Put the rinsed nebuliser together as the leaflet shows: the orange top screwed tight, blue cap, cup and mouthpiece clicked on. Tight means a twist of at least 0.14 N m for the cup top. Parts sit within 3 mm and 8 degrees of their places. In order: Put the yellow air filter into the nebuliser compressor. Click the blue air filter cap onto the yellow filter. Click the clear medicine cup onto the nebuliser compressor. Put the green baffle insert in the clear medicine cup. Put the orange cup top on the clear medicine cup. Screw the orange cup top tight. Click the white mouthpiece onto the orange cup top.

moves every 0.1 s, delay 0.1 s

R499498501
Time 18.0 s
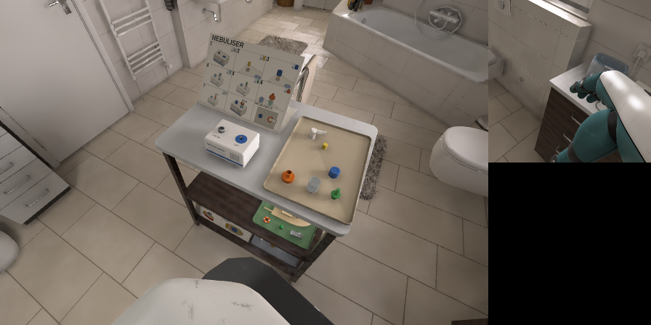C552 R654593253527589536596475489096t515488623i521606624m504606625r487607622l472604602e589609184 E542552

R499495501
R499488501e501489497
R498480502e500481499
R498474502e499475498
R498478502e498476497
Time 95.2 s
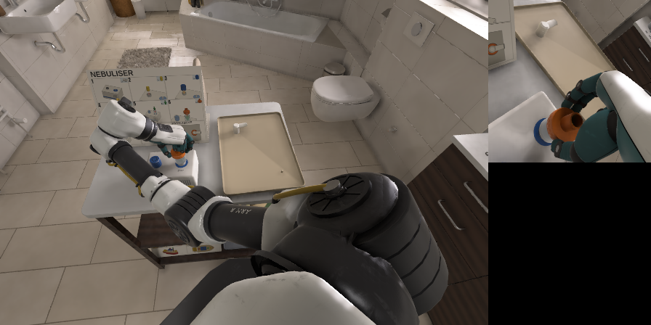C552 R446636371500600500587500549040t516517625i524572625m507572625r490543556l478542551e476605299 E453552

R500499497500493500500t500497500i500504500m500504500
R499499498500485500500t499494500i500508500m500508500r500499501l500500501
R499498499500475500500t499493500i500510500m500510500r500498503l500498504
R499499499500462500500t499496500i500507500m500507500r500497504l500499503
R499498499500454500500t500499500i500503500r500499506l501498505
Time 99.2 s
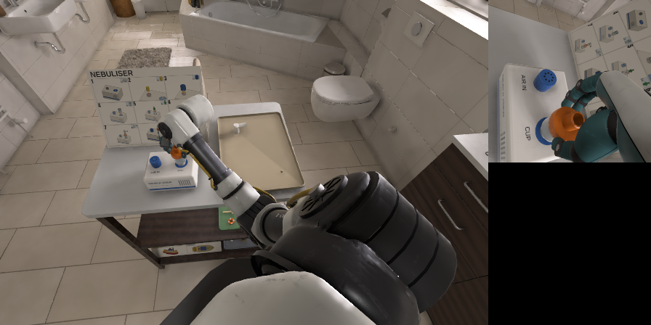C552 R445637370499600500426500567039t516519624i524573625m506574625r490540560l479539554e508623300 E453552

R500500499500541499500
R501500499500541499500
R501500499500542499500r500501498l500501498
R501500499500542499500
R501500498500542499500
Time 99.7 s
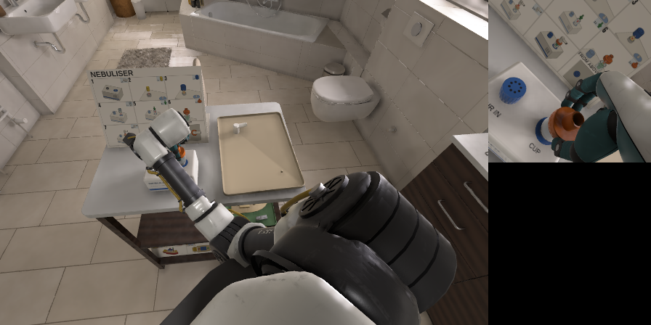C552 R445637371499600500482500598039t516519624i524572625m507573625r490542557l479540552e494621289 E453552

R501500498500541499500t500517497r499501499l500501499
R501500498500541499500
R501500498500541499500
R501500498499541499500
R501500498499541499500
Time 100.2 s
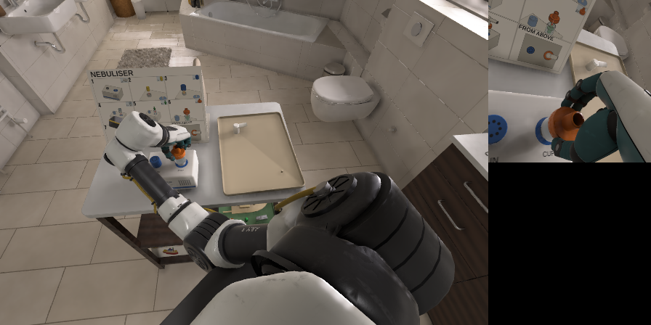C552 R445637371500600500558500582039t516519624i524572625m507573625r490542556l478541551e482614291 E453552

R501500498499542499500
R501500498500542500500
R502499498500533500500
R501499498500517500500
R501499498499505500500
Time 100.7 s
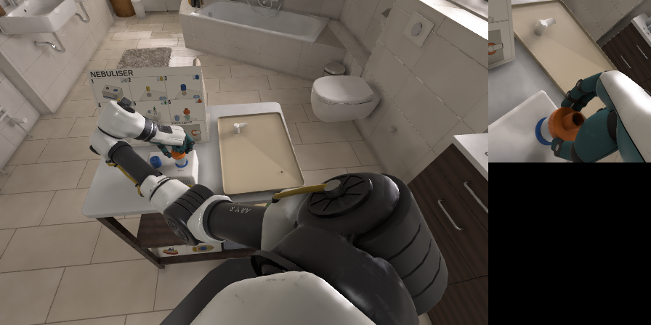C552 R446637370500600501591499542039t516519624i524572625m507573625r489542556l478541551e475603300 E453552

hold
hold
R500498498500500500500
hold
Rt499518496
hold
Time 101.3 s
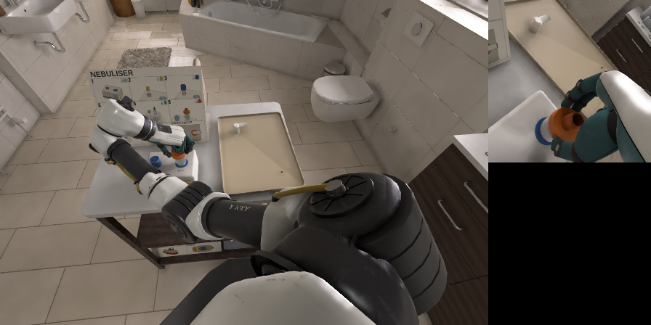C552 R446637370500600500591500541039t516518624i524572625m507573625r489542556l478541551e475603300 E453552

Rt499515497i499492499m500493498
R501499498500499500500t500506499i499497499m500497499
R501499498500498500500t500499500i500501500m500501500
R501499498500497500500t500497500i500503500m500503500
R500499498500495500500t500496500i500505500m500505500
R500499498500487500500t499493500i500510500m500508500r500499502l500500502
R499498499500476501500i500508500r500498506l500499503
R499498498500463501500t499497500l501498506
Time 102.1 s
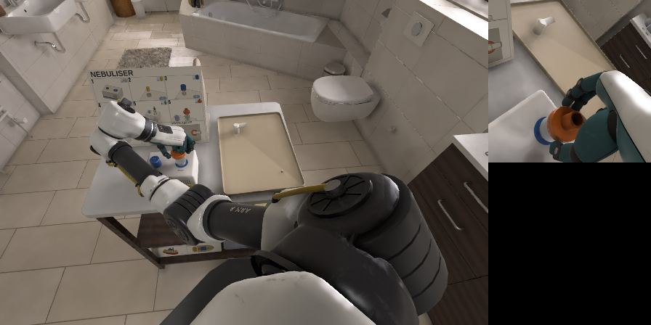C552 R446637370500600500585500553053t516512624i524580625m507580625r490542557l478541552e477607297 E453552

R499498498500451500500i499501500l500499504
R500498498501445500500t500501500r500500502l500500502
R501498498501443500500r500500502l500500502
R501498499501443500500
R500498499500443500500r500500502
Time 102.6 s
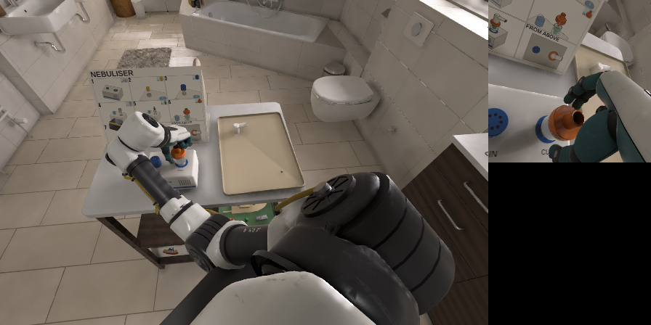C552 R445637370500600500513500599056t515511624i523583625m507582625r490540563l478540557e490620288 E453552

R500498499500443500500r500500502l501500502
R500498499500444500500
R500498498500443501500
R500498498500443501500
R501498498499443501500
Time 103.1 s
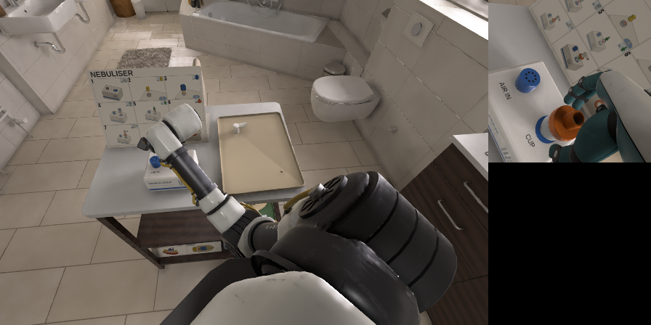C552 R445637370500600501424500565056t515511624i523583625m507582625r490540566l479540559e509623300 E453552

R500498499499443500500
R500497499499443500500
R500497499499443500500
R500497499499443500500
R500498499498445500500
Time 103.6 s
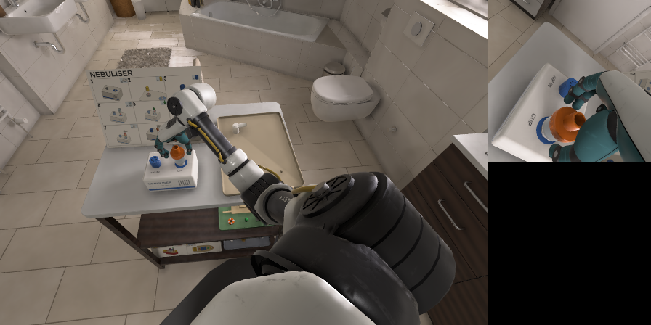C552 R445637370501600501404501471056t515511624i523583625m507582625r490540566l479540559e510611319 E453552

R500497499498461501500
R500497499499482501500
hold
hold
R501497498
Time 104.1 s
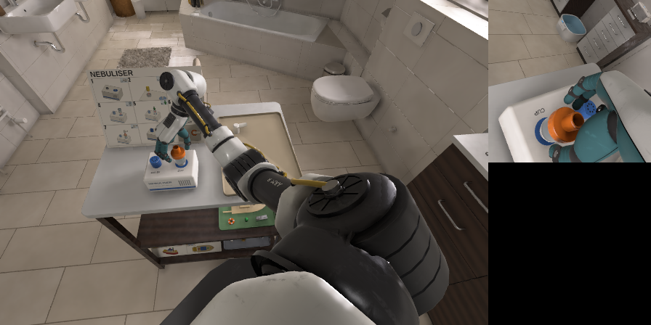C552 R445637370499600500426499432056t515511624i523583625m507582625r490540566l479540559e503604324 E453552

hold
hold
Rt500505500i500495500m500495500
hold
Rt500505500i500495500m500495500
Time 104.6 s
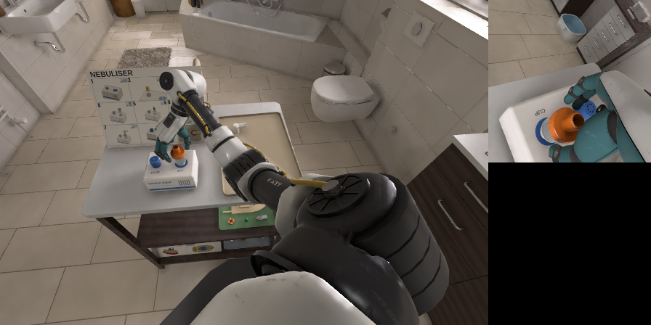C552 R445637370500600500426500433049t515514624i523579625m507579625r490540566l479540559e503604324 E453552

R500499498500501500500t500504500i500495500m500495500
R500499499500502500500t500504500i500495500m500495500
R500498499500504499500t499504500i500495500m500495500
R500498498500510499500t500499500i500495500m499500500
R500500498501521500500t500502500i500499500m499499500
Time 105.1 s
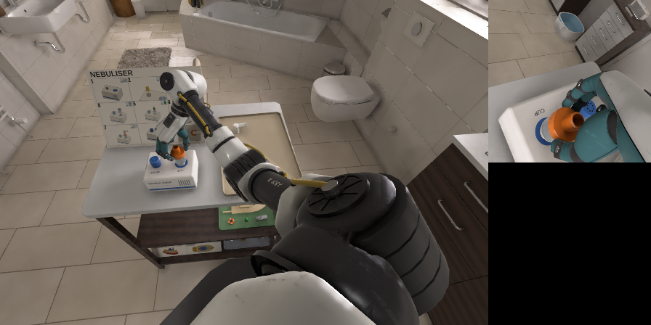C552 R445637370500600499422500438042t515517625i524573625m507574625r490540566l479540559e504605323 E453552

R501501499501532500500t501509499i500498500m500496499r500500499l500500499
R501501498500538500500t502517497i499495499m500493498r500500497l500500497
R500501498500541500500t502518496i499492498m500491497l501500497
R499501498500541500500t502518496i499490498m500489497r500500497
R499501499501541500500r500500497l501501498
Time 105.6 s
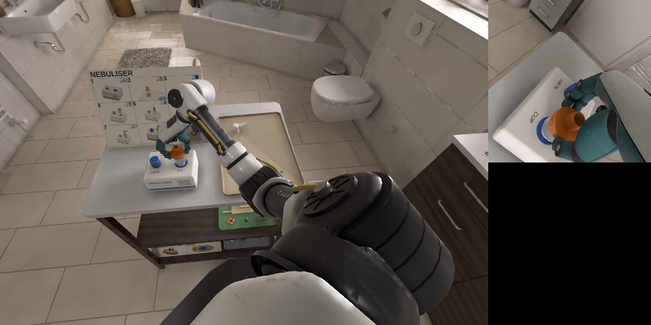C552 R445637370500600500400500496039t515519624i524573625m506574625r490540563l479540557e514616314 E453552

R499501499501542500500t502517497l500500498
R500501499500542500500r500500497l500500498
R500501499500541500500r500501497l500500498
R500501499500541499500
R500502498500542499500r500501497l500501498
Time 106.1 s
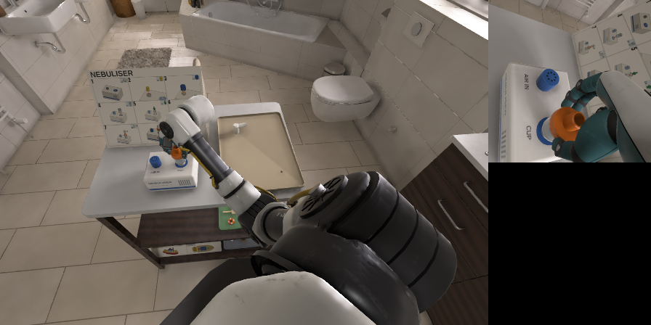C552 R445638370499600500418499558039t515519624i524572625m507574625r490541559l479540554e508623299 E453552

R500502498500542499500
R500502498500542499500
R500502498500542498500t502518497r500501499l500501499
R500501498500541498500
R500502498500537498500
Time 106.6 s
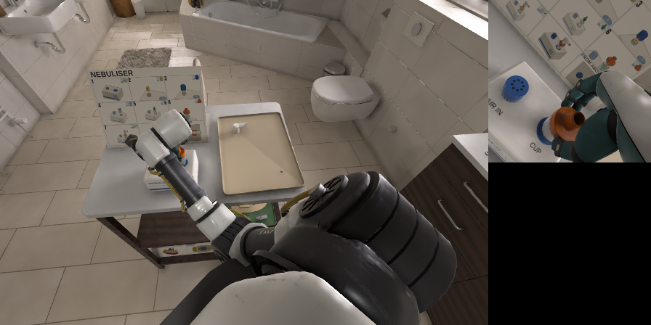C552 R445638371499600500484500599039t516519624i524572625m507574625r490542556l478542551e494621288 E453552

R500502498500533499500
R500502498500529499500
R500502498499528499500
R500501498499528499500
R500501498499528499500
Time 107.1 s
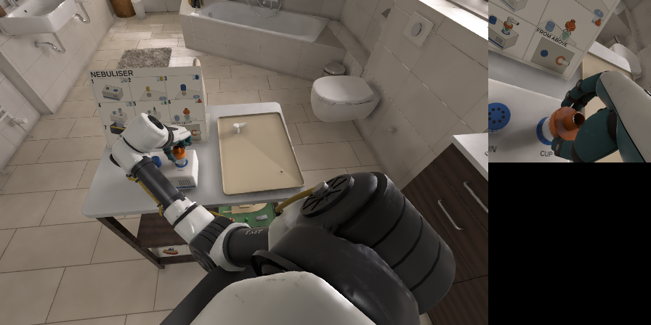C552 R445638371499600500532500595039t516519625i524572625m507574625r490542556l478542551e485616290 E453552

R500502498499528499500
R500501498499528499500t504518496r500501499
R501501497500528499500
R501501497500529499500t507518496
R501501497499529500500
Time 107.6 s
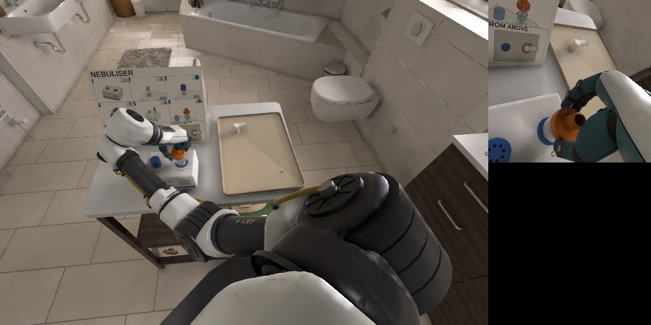C552 R445638371500600501575500566038t513519624i525571625m507574625r490543556l478542551e478609296 E453552

R501501497499528500500
R500498498500494500500t509518496
hold
hold
hold
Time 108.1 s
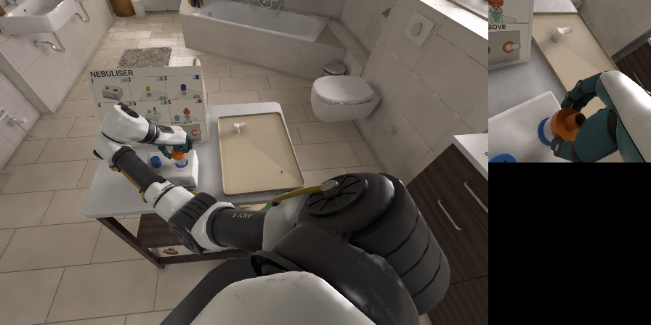C552 R445638371499600501578500562038t519519624i524572625m507573625r490543556l478542551e478608296 E453552

R499498499t501518496i498492498
R499498499500501500500
R499499499501503500500
R500500499501505500500
R500501498500506500500
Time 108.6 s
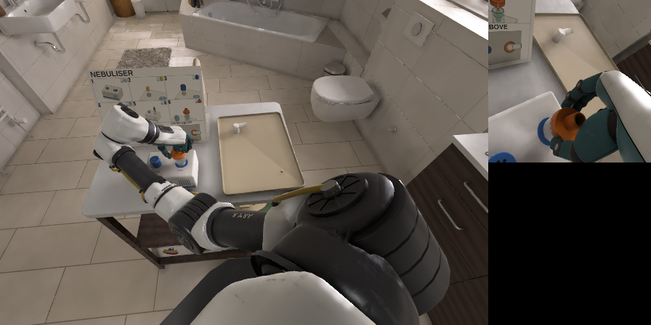C552 R445638371500600501580499560038t517519624i524572625m506573625r490543556l478542551e477607297 E453552

R500501499500507500500
R500501498500507500500
R500501498499506500500
R500501498499504500500
hold
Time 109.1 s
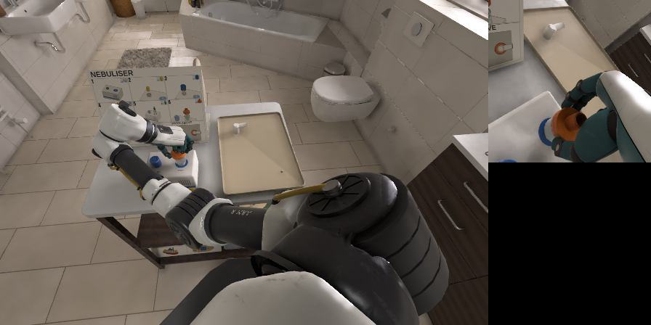C552 R445638372500600501586500552038t515519624i524571625m507574625r490543556l478542551e476605299 E453552

hold
R501500497500499500500t503512498i499495499m499492498
R501500497500497500500t501504500i500499500m500498500
R501499497500496500500t500499500i500501500m500501500
R500497497500494500500t500497500i500504500m500504500
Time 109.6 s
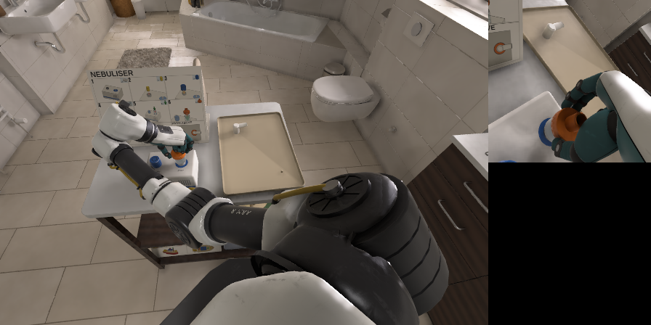C552 R445638371500600502584500554039t515518624i524571625m507574625r490543556l478542551e476606298 E453552

R500493498500489500500t500495500i500507500m500505500r500500501
R500488498500483500500t500491500i500512500m500510500r500499502l500500503
R501485499500477500500t500494500i500509500m500507500r500498506l501498505
R501483499500474500500i500505500m500504500r500499504l500499503
R504476503500480500500r500497504l501498505
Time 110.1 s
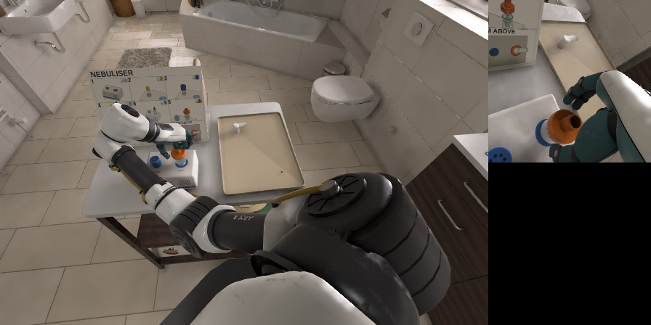C552 R445634371499600501567500575059t515510624i524583625m507584625r490541560l478541555e480611294 E453552

R508468509500488500500r500498504
R519464523500490500500
R529468535500487500500l500500502
R538478544500483499500r500501501
R541486548500481500500r500501501
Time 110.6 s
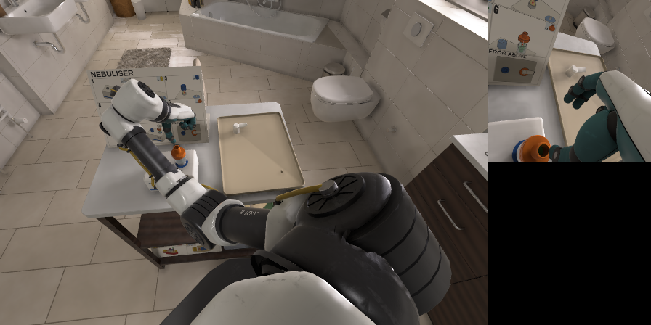C552 R454620382499600500545500589059t515510624i524584625m507584625r490539564l478539559e488610306 E453552

R542494549501480500500r500501501
R541501548501479500500r500500501
R541509547501478500500
R539515547500478500500
R537523544500478500500
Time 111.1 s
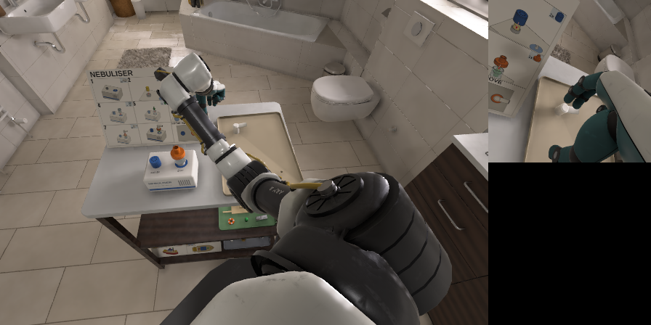C552 R474621408500600500509500600059t515510624i524584625m507584625r490540566l478539560e513608324 E453552

R535530541501479500500
R531540535501481500500
R524546528501484501500
R516548518501488501500
R510544510501492500500
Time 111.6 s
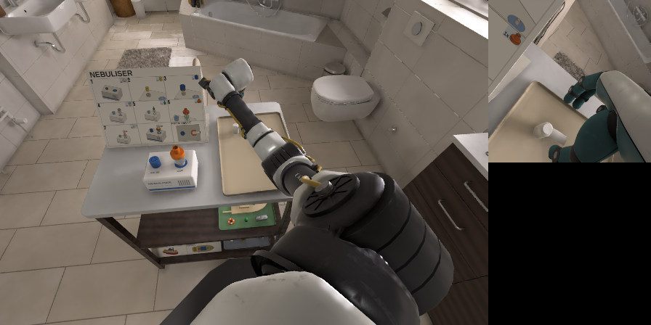C552 R490642427500600500474500597059t515510624i524584625m507584625r490540566l478539560e526603329 E453552

R505538504
R501528500
R500515498
R500505498
R500499498500500500500
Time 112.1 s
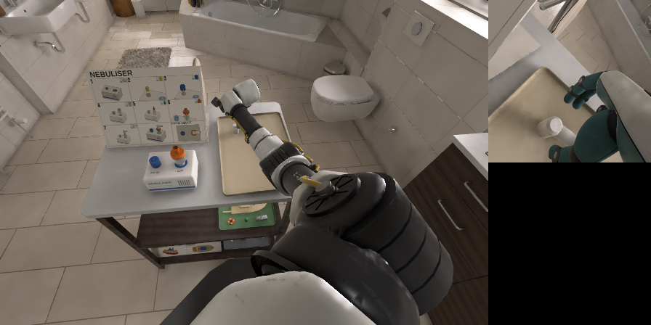C552 R491654429500600500471500596059t515510624i524584625m507584625r490540566l478539560e524604329 E453552

hold
hold
R499507498500498501500t500505500i500494500m500495500
R497516498500496501500
R497520498t500505500m500495500
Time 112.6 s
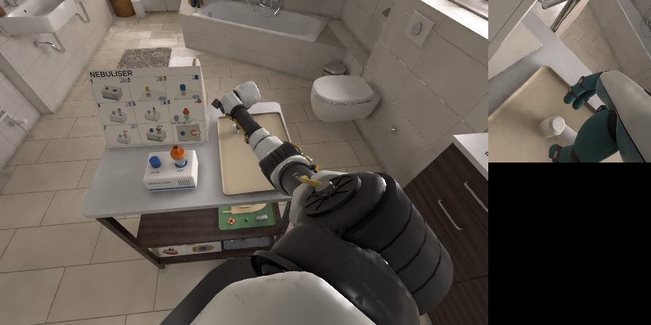C552 R491658429500600499468500595052t515513624i524579625m507581625r490540566l478539560e523604329 E453552

R498515499t500504500i500495500m500495500
R500508498t500504500i500495500m500495500
Rt499504500m500495500
Rt499504500i500496500m500495500
Rt500504500i500496500m500495500
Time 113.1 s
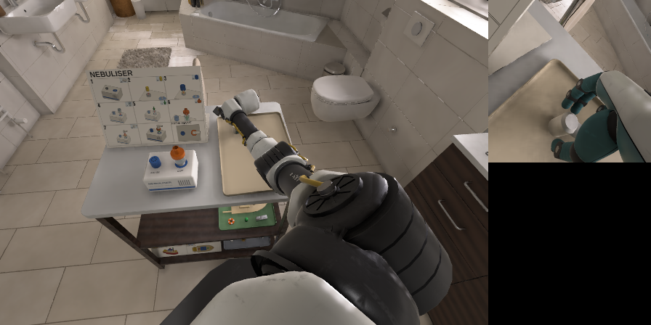C552 R490663429499600500468500595038t515519624i524572625m507572625r490540566l478539560e521604329 E453552

Rt500504500i500496500m500495500
Rt500504500i500496500m500495500
Rt500504500i500496500m500495500
Rt500504500i500496500m500495500
Rt500504500i500496500m500495500
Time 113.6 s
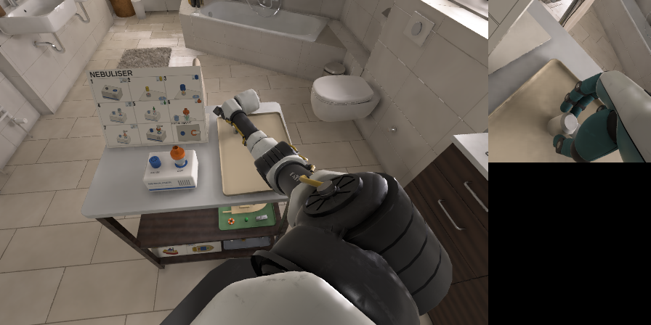C552 R491663429499600500468500595027t515524624i524567625m507566626r490540566l478539560e521603329 E453552

Rt500504500i500496500m500499500
Rt500505500i500496500
R500498498t500499500i500496500
Rt501508498i499497499m499494498
Rt502522493i498490497m499487495r500501498l501500498
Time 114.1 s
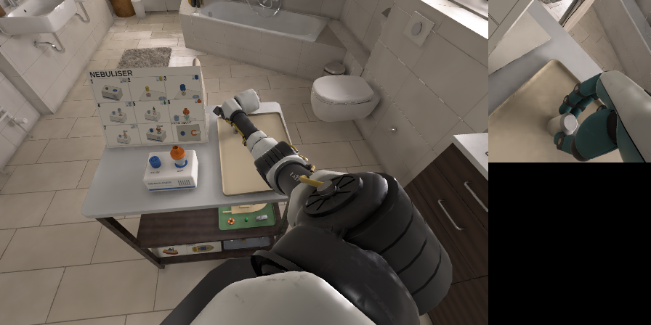C552 R490663429499600500468500595023t515526625i524563626m506565626r490540566l478539560e521603329 E453552

Rt503529490i498488496m499485494r500500497
R500492498i498488496l501500497
R500483498t502528489i498486495m500485493r500500497
R500472498t502528489m500484493r500500497l501500497
R499465496t502529489r500500497
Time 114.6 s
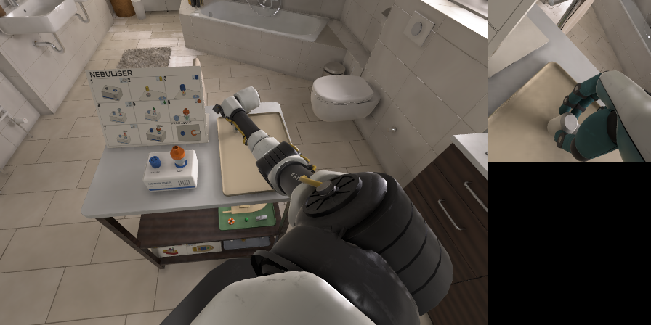C552 R491658429500600500468500595019t516529624i525562625m507564625r490540562l479539556e523604329 E453552

R495457492i497485495m499483493r500500497l500500498
R489449485t503530488r500500497l500500498
R482446477500501500500t503534485i496484493m499481491l500500498
R476450469t504537483i496482492m498480490r499501498l500501498
R471456462500502500500m498480490
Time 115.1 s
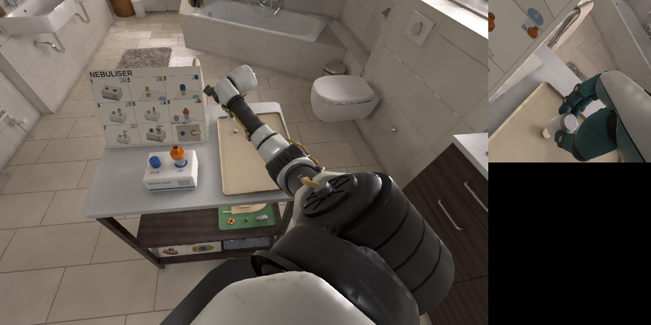C552 R484634420500600501469499595019t515529624i524562625m506564626r491540558l479540553e528606327 E453552

R467463458l500501499
R465469455499501500500r500502499l500501499
R463474453499501500500
R462478451499502500500
R462483451
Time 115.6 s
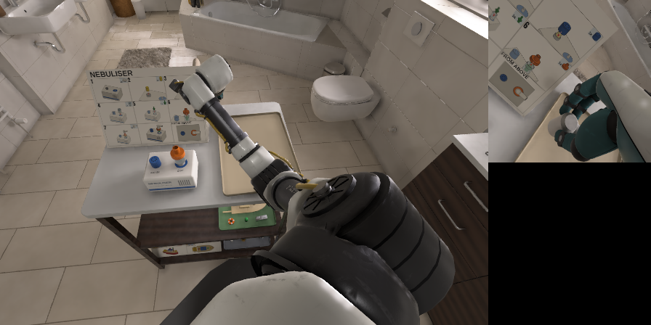C552 R467620398499600501472499596018t516530624i523562625m504563625r490542556l478541551e515612319 E453552

R462486451499501500500
R462490451500501500500
R464494454t502536484r499501499
R468500460
R477505469
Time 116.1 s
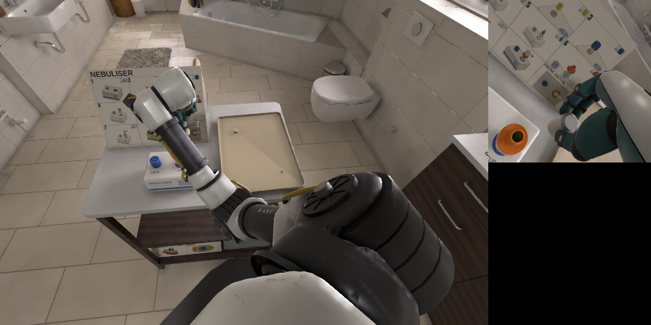C552 R449616376499600501473499596018t515529624i523562625m504563625r490543556l478541551e493616301 E453552

R486511480
R493511489
R497506495
hold
hold
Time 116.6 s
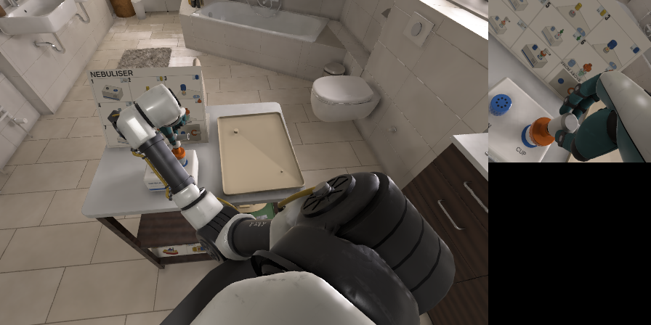C552 R445620371499600500473500596018t515529624i523562625m504563625r489543556l478541551e490618294 E453552

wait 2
R499499498500499500500
R498501497500495500500
R499503497500494500500t501536484
R500503498500496500500
R500504499
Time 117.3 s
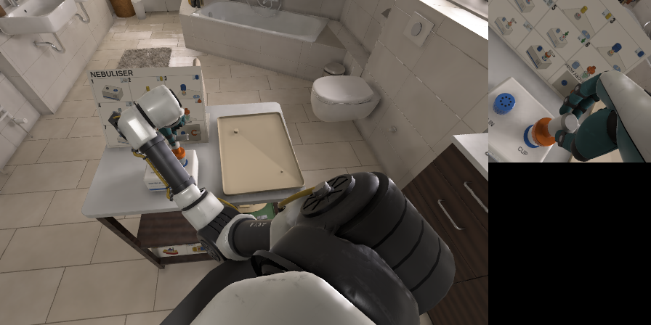C552 R445622370499600500467500594018t514529624i523562625m504564625r489543556l478541551e491618294 E453552

R500505499
R500505498
R500504498
R500504498
R500504499
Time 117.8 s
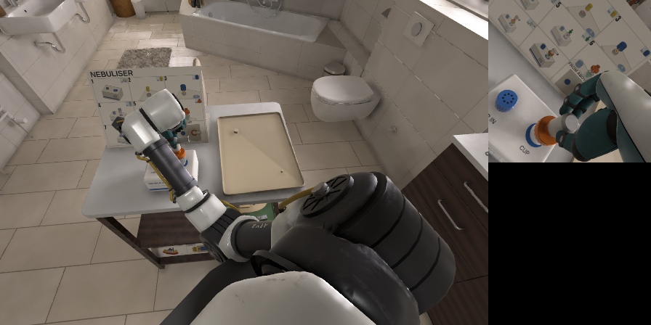C552 R445625370499600500467500594018t514529624i523562625m504564625r489543556l478541551e492619293 E453552

R500506499
R500507499
R500508499
R500506499
R500508498
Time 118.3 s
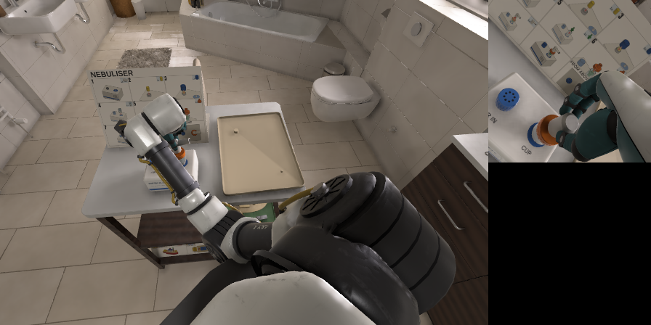C552 R445627371499600500467499594018t514529624i523562625m504563625r489543556l478541551e493620293 E453552

R500509499
R500511499
R500513499
R500513499
R500512499
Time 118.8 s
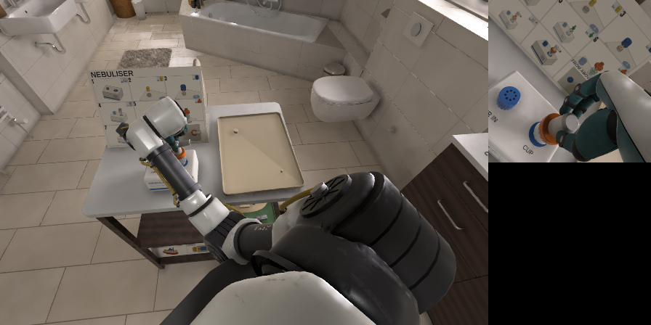C552 R445629371499600501467499594018t514529624i523562625m504563625r489543556l478541551e494620293 E453552

R500515499t506537483i498483494
R499499500500500500500
R499499500499500499500
hold
hold
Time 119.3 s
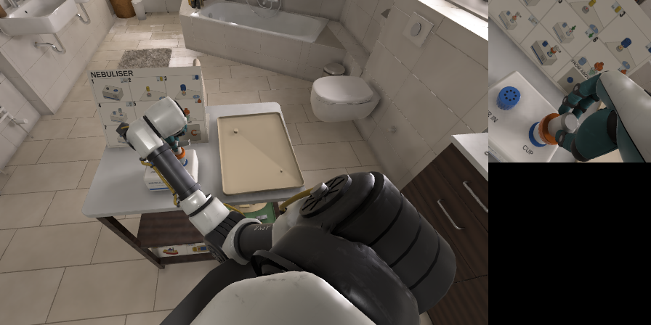C552 R445628371499600500467500594018t515529624i525561625m505563625r489543556l478541551e493620292 E453552

hold
hold
R500498498
R500497498
R500497498
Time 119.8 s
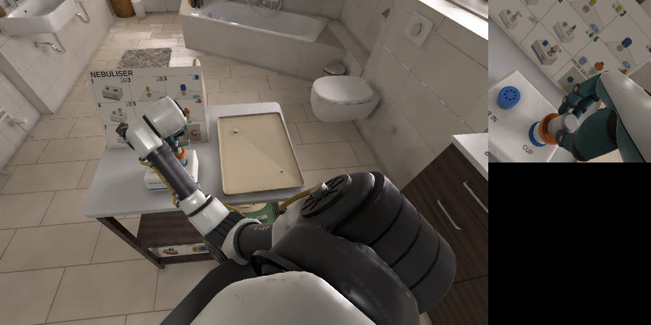C552 R445628370499600500467500594018t515530624i525561625m505563625r489543556l478541551e494620292 E453552

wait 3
Rt503529489i497487495m501485493
R500498498t501510497i499496498m500495498
Rt500499500i500501500m500501500
R500497498t500497500i500503500m499503500
R500496498t500495500i500504500m499504500
R500495499t500484500i500517500m500516499r500498504l500499502
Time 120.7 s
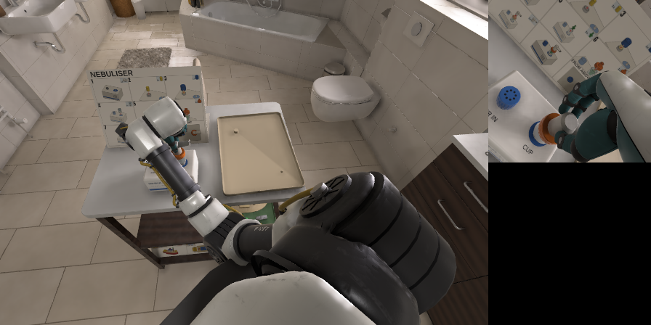C552 R445628370499600500467499594023t515527624i525565625m505567626r489543556l478541551e493620291 E453552

R500490499t500486500i499515500m501515499r500499504l501498505
R500485499t500491500m502509500r500498507l500499504
R500482499t500498500i499502500
R500481498r500500504l500500502
R502472495m500499500r500500502
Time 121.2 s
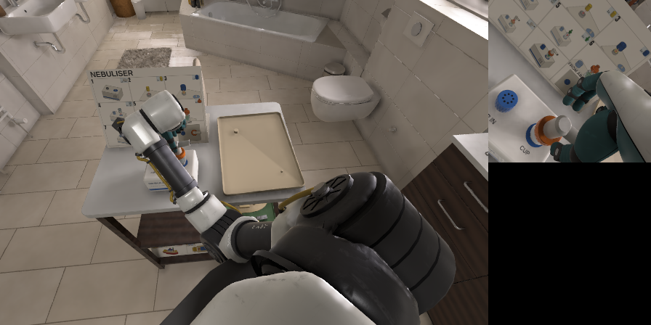C552 R445623370499600500467499594051t515514624i524580625m506580626r490540563l478540556e491618294 E453552

R506464491r500500502l501500502
R511460485r500500502l501500502
R516464479
R516473477
R514484481l500499501
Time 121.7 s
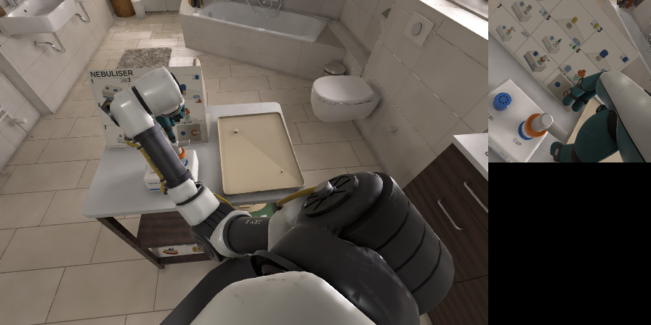C552 R451605363499600501467499594050t515514624i524579625m506580625r490541566l479540559e486615294 E453552

R508492488499500499500
hold
hold
hold
hold
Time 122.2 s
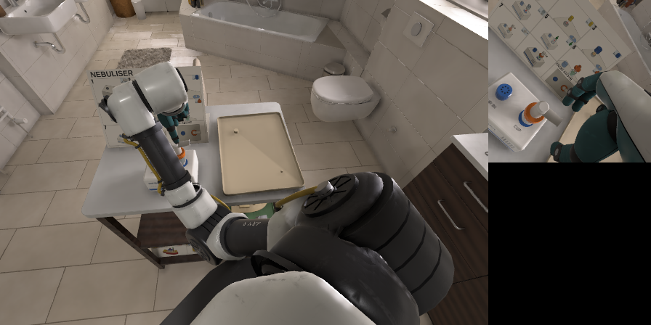C552 R453603360500600500467500594050t515514624i524579625m506580625r490541566l478539559e485615293 E453552

hold
hold
hold
hold
hold
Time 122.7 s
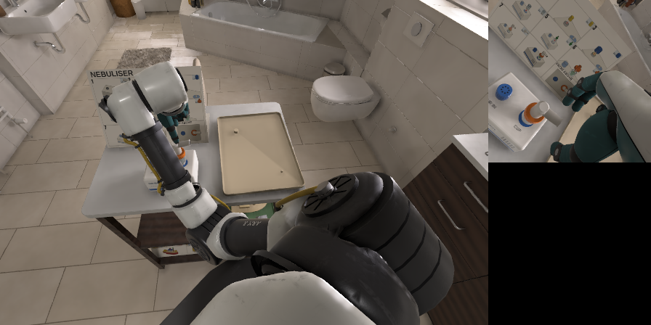C552 R453603360500600500467500594050t515514624i524579625m506580625r490541566l478539559e485615293 E453552

hold
hold
hold
hold
hold
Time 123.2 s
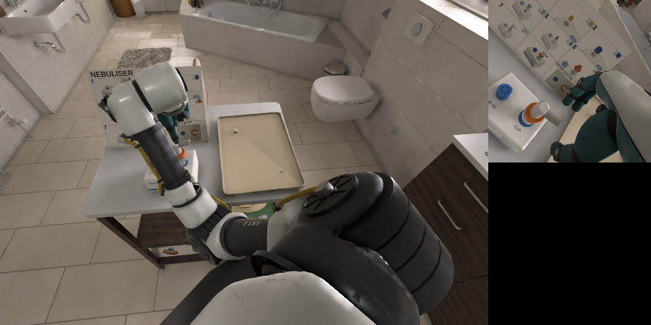C552 R453603360500600500467500594050t515514624i524579625m506580625r490541566l478539559e485615293 E453552

done
